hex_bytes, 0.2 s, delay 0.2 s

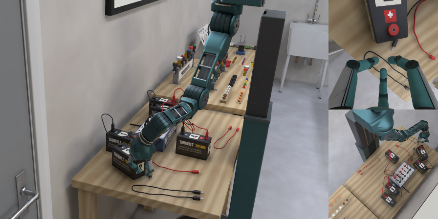R -26 810 1285, 9 96 25, 99 -11 6, 26, tips 0 -21 152, 19 11 153, -19 11 153. Base. Camera 888, 3 39 92, 100 -6 0

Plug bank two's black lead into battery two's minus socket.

83A87C892840A0F5A1D2A800800800800800800800800800800800800
